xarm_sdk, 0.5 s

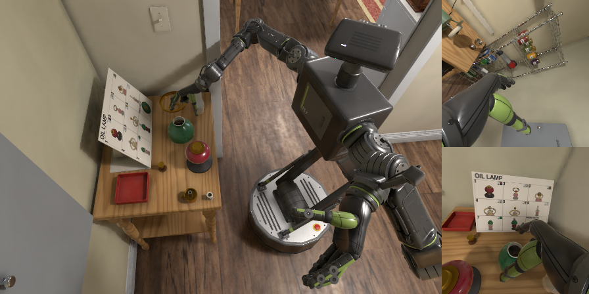R 505 -349 189, 31 37 -87, 81 -58 4, 96, tips 15 -12 123, 23 106 124, 6 106 125, -10 40 66, -21 39 60. L 439 441 679, 99 -13 3, -13 -92 38, 96, tips 15 12 123, 21 -106 124, 4 -106 125, -13 -107 122, -28 -104 102. Base. Camera 611 519 1195, -17 -52 -84, -95 33 -2
right.set_servo_cartesian([504.5, -348.7, 189.2, 177.4, -29.0, 55.5])
right.set_gripper_position(850)
right.move_thumb(15.0, -12.3, 123.0)
right.move_index(23.2, 105.6, 124.3)
right.move_middle(5.9, 106.2, 125.3)
right.move_ring(-9.7, 40.2, 66.0)
right.move_little(-21.1, 39.4, 59.6)
left.set_servo_cartesian([439.1, 440.9, 679.2, 85.7, -67.6, 86.6])
left.set_gripper_position(850)
left.move_thumb(15.0, 12.0, 123.1)
left.move_index(21.1, -105.7, 124.2)
left.move_middle(3.9, -106.2, 125.3)
left.move_ring(-12.6, -106.9, 121.5)
left.move_little(-28.1, -104.4, 102.2)
base.move(0.0, 0.0, 0.0)

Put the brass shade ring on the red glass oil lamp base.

right.set_servo_cartesian([499.4, -353.6, 184.4, 179.5, -28.6, 52.7])
right.move_thumb(14.9, -11.9, 123.1)
right.move_middle(5.4, 106.2, 125.3)
right.move_ring(-9.7, 40.4, 65.8)
right.move_little(-21.6, 39.4, 59.5)
left.set_servo_cartesian([439.2, 441.0, 679.2, 85.8, -67.6, 86.5])
base.move(-0.2, -0.2, 0.0)
